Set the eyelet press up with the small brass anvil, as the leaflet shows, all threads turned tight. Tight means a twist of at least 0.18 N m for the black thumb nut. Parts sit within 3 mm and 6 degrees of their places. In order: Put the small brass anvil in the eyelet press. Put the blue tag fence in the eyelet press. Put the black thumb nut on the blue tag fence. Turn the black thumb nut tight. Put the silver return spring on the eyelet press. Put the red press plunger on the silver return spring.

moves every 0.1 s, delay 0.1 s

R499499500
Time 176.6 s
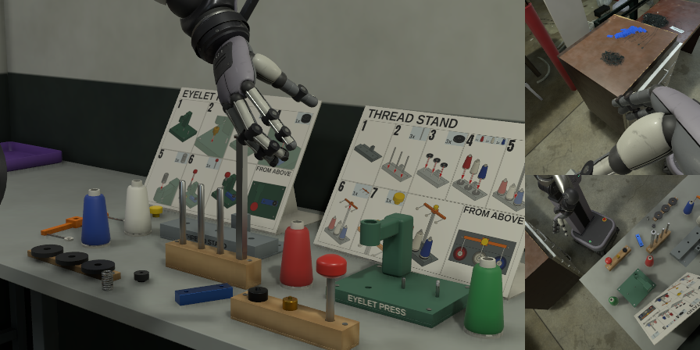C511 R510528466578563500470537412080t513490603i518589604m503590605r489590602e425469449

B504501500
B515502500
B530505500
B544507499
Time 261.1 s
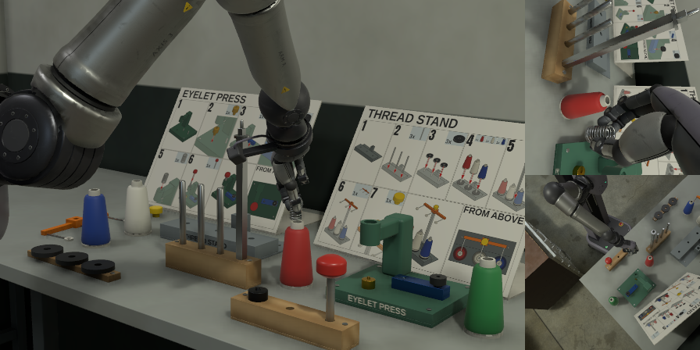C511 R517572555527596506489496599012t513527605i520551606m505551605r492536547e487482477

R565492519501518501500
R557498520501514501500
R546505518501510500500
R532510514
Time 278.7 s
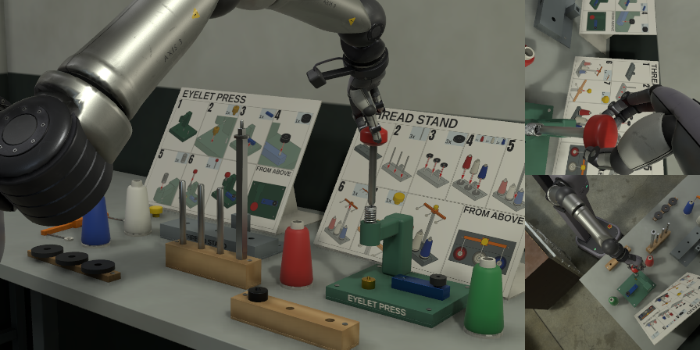C511 R544546563534594503490500599033t514515605i520561605m505560605r492537546e485491485

R498505499
R499506499
R499506500
R498506500t501523494
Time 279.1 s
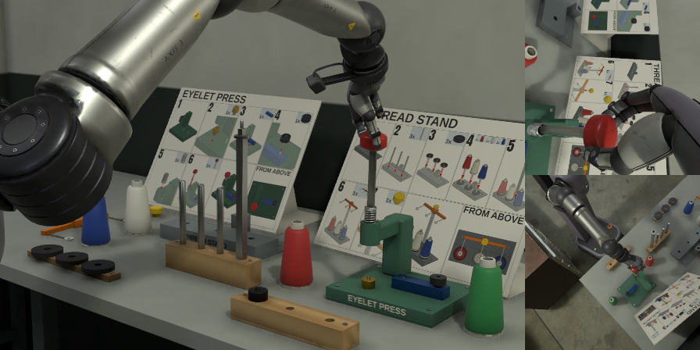C511 R544548563534594503490500599033t514515605i520561605m505560605r492537546e485491485

R498506500
R498506499
R499506499
R499506499
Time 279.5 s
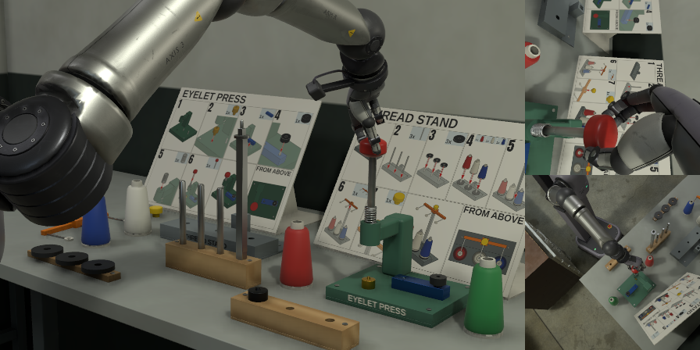C511 R544551563534594503490500599033t514515605i520561605m505560605r492537546e486492485

R499506499
R498506499
R498506500
R498506500
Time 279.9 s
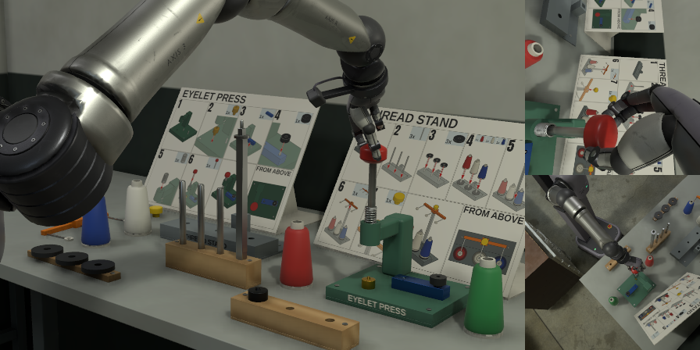C511 R544553563534594503490500599033t514515605i520561605m505560605r492537546e486492485

R498505500
R498504499
hold
hold
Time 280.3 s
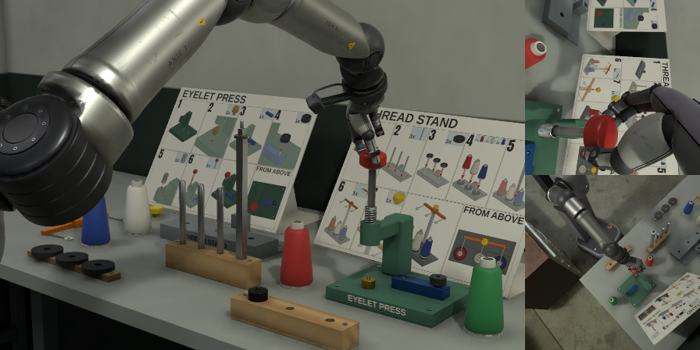C511 R544555563534594503490500599033t514515605i520561605m505560605r492537546e487493486

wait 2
R499503500t500523494i498489498
R499509500
R499517500
R499523499
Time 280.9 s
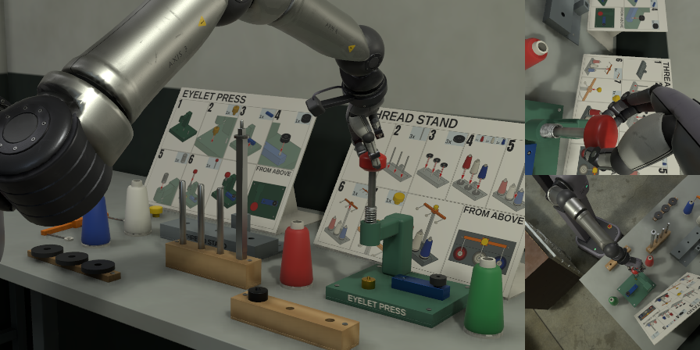C511 R544557563534594503490500599033t513515605i520562605m505560605r492537546e487493486

R499527499
R499526499
R498522500e504508504
R498518499e503507504
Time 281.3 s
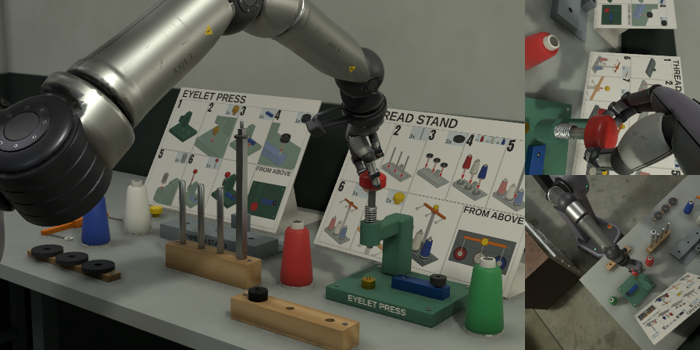C511 R544565563534594503490500599033t513515604i520562605m505560605r492537546e489496486

R498513499
R498509499t501517496i499491498m500492497
Rt500506499i500497499m500497499
Rt500499500i500501500m500501500
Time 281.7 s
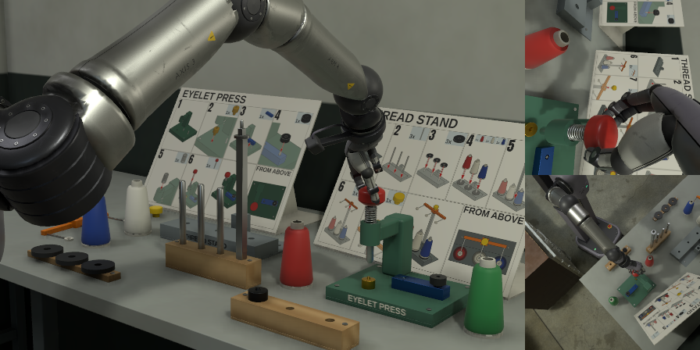C511 R544570563534594503490500599033t513515604i520562605m505561605r492537546e490498487

Rt500498500i500502500m500502500
Rt500497500i500503500m500503500
Rt500496500i500504500m500504500
Rt500491500i500511500m500511500r500499504
Rt500493500i500509500r500497505
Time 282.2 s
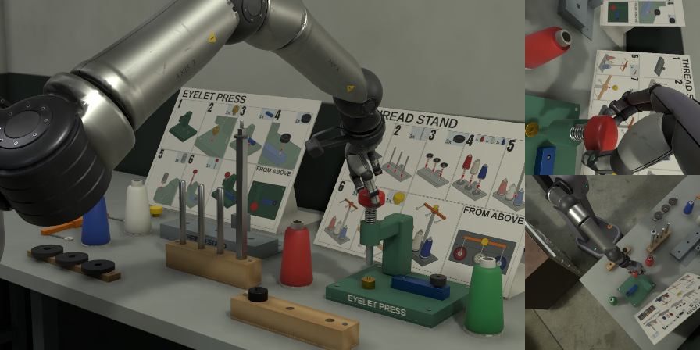C511 R544571563534594503490500599041t513511605i520565605m505564605r492537546e490498487

Rr500498506
Rt500499500r500499505
R499498500r500500504
R499492500
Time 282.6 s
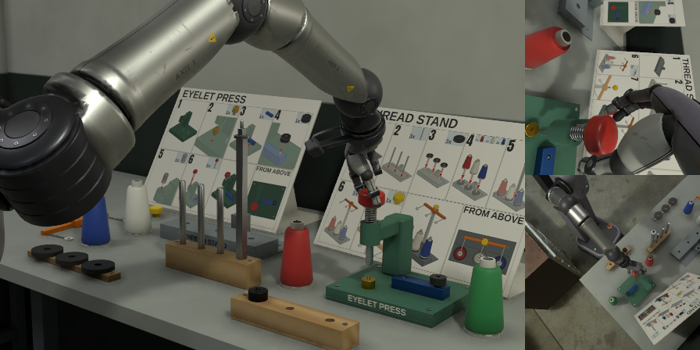C511 R544571563534594503490500599057t513504605i520574605m505574605r492534553e490498487

R499485499
R497473496
R493466492
R484463481
